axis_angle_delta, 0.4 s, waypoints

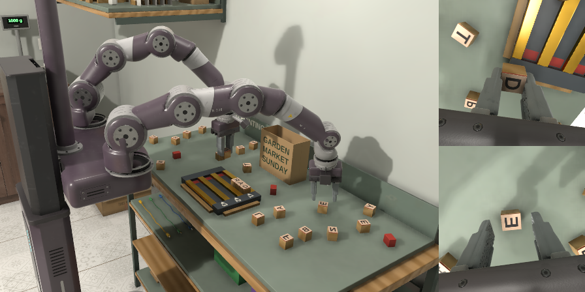R 614 -395 877, 18 7 -98, 71 -70 8, 52. L 481 -24 917, 1 2 -100, -100 -10 -1, 29. Base. Camera -264 -1144 1526, 50 77 -40, 84 -53 2

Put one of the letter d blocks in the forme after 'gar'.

right position: 0.0 0.0 0.0; rotation: -0.35 -0.76 0.54 0.1
left position: -2.8 -8.0 -2.2; rotation: -0.17 0.19 -0.97 5.7; gripper: 1.9
base: 0.0 0.0 0.0
